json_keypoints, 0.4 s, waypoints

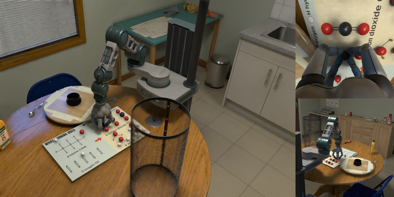R 463 -78 34, 1 0 -100, 77 64 1, 23, tips 0 -20 155, 22 0 156, 0 22 156, -20 0 156. Base. Camera 1195 873 1135, -61 -51 -60, -67 74 5
{"arm": {"points": [461.9, -78.3, 154.1, 447.1, -91.8, 33.9, 479.8, -64.4, 34.3], "thumb": [0.0, -19.8, 155.4], "index": [21.6, 0.0, 156.0], "middle": [0.0, 21.9, 156.3], "ring": [-20.2, 0.0, 156.2]}, "base": [0.0, 0.0, 0.000]}

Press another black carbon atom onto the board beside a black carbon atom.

{"arm": {"points": [462.1, -78.1, 156.9, 446.8, -92.1, 36.8, 480.2, -64.1, 37.1], "thumb": [0.0, -22.0, 155.4], "index": [23.8, 0.0, 156.0], "middle": [0.0, 24.1, 156.4], "ring": [-22.4, 0.0, 156.3]}}
